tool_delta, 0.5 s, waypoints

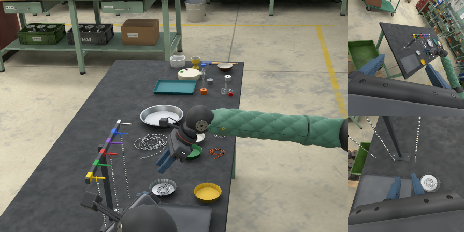R -88 867 1244, -63 78 -5, -13 -4 99, 29. L -133 580 659, -34 54 77, 71 -39 59, 110. Camera 1050, -3 48 88, 100 5 0

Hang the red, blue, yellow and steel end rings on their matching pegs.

R404603527515479483500 L500500500500500500500
